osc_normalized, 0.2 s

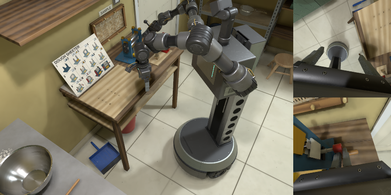R 295 -817 78, 51 -52 -69, -72 -70 0, 7. L 528 7 328, 0 0 -100, 0 -100 0, 110. Base. Camera 772 918 1213, -18 -66 -73, -95 32 -5

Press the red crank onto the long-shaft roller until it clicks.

[0.020, 0.020, 0.003, 0.000, 0.000, 0.000, 0.99, 0.000, 0.000, 0.000, 0.000, 0.000, 0.000, -1.00, 0.000, 0.000, 0.000]
